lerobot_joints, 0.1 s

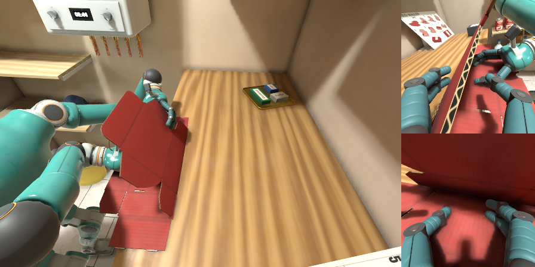R joints 143 34 -95 127 -147 101 21, 521 69 18, 95 16 -28, 20 -97 12, 63, tips 0 -41 146, 12 40 146, -12 39 146. L joints 67 56 13 108 110 -79 48, 523 161 84, 22 -93 -30, -96 -14 -25, 64, tips 0 41 146, 12 -39 147, -12 -41 147. Torso joints 288. Base. Camera 667 -327 492, 0 75 -66, 100 1 1
{"right_j1.pos": 142.8, "right_j2.pos": 34.4, "right_j3.pos": -94.5, "right_j4.pos": 127.0, "right_j5.pos": -147.1, "right_j6.pos": 100.6, "right_j7.pos": 20.8, "right_grip.pos": 50, "right_thumb_x.pos": 0.0, "right_thumb_y.pos": -40.8, "right_thumb_z.pos": 145.8, "right_index_x.pos": 11.5, "right_index_y.pos": 40.0, "right_index_z.pos": 146.4, "right_middle_x.pos": -11.5, "right_middle_y.pos": 39.5, "right_middle_z.pos": 146.3, "left_j1.pos": 67.4, "left_j2.pos": 56.5, "left_j3.pos": 12.7, "left_j4.pos": 108.4, "left_j5.pos": 110.0, "left_j6.pos": -79.3, "left_j7.pos": 48.2, "left_grip.pos": 51, "left_thumb_x.pos": 0.0, "left_thumb_y.pos": 40.8, "left_thumb_z.pos": 146.0, "left_index_x.pos": 11.5, "left_index_y.pos": -39.1, "left_index_z.pos": 147.0, "left_middle_x.pos": -11.5, "left_middle_y.pos": -40.9, "left_middle_z.pos": 146.6, "t1.pos": 288.3, "forward.pos": 0.0, "left.pos": 0.0, "turn_left.pos": 0.0}

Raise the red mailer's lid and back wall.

{"right_j1.pos": 142.5, "right_j2.pos": 33.9, "right_j3.pos": -95.3, "right_j4.pos": 126.5, "right_j5.pos": -146.0, "right_j6.pos": 100.0, "right_j7.pos": 19.8, "right_grip.pos": 51, "right_thumb_x.pos": 0.0, "right_thumb_y.pos": -43.6, "right_thumb_z.pos": 146.3, "right_index_x.pos": 11.5, "right_index_y.pos": 40.2, "right_index_z.pos": 146.4, "right_middle_x.pos": -11.5, "right_middle_y.pos": 35.3, "right_middle_z.pos": 146.2, "left_j1.pos": 63.0, "left_j2.pos": 54.9, "left_j3.pos": 15.6, "left_j4.pos": 112.0, "left_j5.pos": 109.1, "left_j6.pos": -80.7, "left_j7.pos": 36.0, "left_grip.pos": 50, "left_thumb_x.pos": 0.0, "left_thumb_y.pos": 41.0, "left_thumb_z.pos": 146.0, "left_index_x.pos": 11.5, "left_index_y.pos": -39.7, "left_index_z.pos": 146.1, "left_middle_x.pos": -11.5, "left_middle_y.pos": -37.9, "left_middle_z.pos": 146.1, "t1.pos": 287.9, "forward.pos": -0.1, "left.pos": 0.0, "turn_left.pos": 0.0}
